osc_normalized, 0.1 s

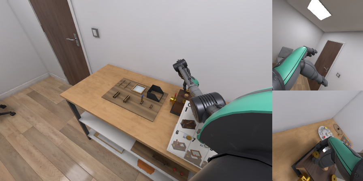R 413 -648 145, -1 0 -100, -60 -80 0, 19, tips 16 29 125, 25 63 126, 6 62 125, -10 43 56, -22 42 51. L 381 460 681, 69 -71 -15, -69 -58 -43, 96, tips 15 12 123, 21 -106 124, 4 -106 125, -13 -107 122, -28 -104 102. Base. Head -30 41. Camera 76 -42 668, 65 -37 -66, -50 -87 0

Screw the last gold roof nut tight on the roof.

[0.000, -0.001, 0.004, 0.003, -0.002, 0.318, 0.56, -0.002, -0.006, 0.001, 0.001, 0.006, 0.001, 0.000, 0.000, 0.000, 0.000, 0.000, 0.000, 0.000, 0.000, 0.000, 0.000, 0.000, 0.000, 0.000, 0.000, 0.000, -1.00, 0.000, 0.000, 0.000, 0.000, 0.000, 0.000, 0.000, 0.000, 0.000, 0.000, 0.000, 0.000, 0.000, 0.000, 0.000, 0.000, 0.000, 0.000, 0.000, 0.000]
